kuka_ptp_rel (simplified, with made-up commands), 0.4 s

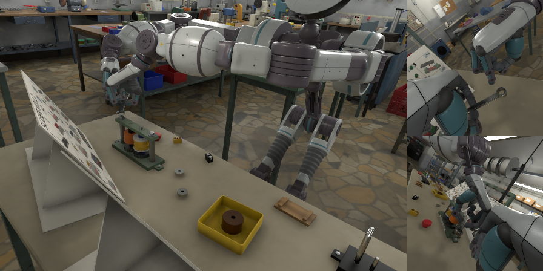R joints -27 99 52 92 154 -42 -73, 743 -475 121, 30 34 -89, 58 68 45, 0, tips 30 54 100, 26 59 154, 8 55 93. L joints 129 -6 -93 72 74 -62 45, 755 -381 113, -4 3 -100, -78 62 5, 0, tips 24 -44 132, 28 -72 135, 8 -56 78. Torso joints 346. Base. Camera 1280 444 514, -68 -57 -47, -67 74 7

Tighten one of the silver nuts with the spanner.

R: PTP_REL {A1 -0.34, A2 0.20, A3 0.14, A4 -0.42, A5 0.69, A6 -0.55, A7 -0.81}
L: PTP_REL {A1 -0.20, A2 0.62, A3 0.06, A4 0.29, A5 -0.10, A6 0.05, A7 -0.36}
